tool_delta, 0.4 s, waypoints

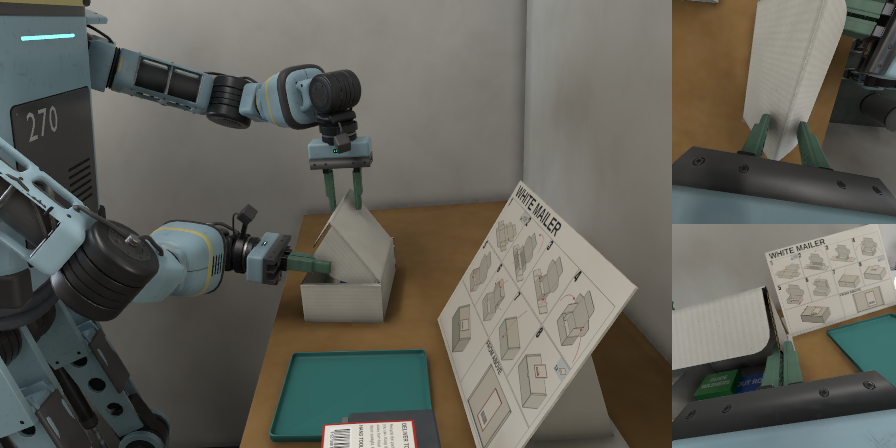R -54 392 902, 97 16 -17, -18 1 -98, 2. L -11 328 1040, 1 100 1, -99 0 17, 38. Base. Camera 497, -3 33 94, 100 9 0

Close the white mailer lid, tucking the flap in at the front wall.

R501498499501500501501 L499496511521500500491 B500500500
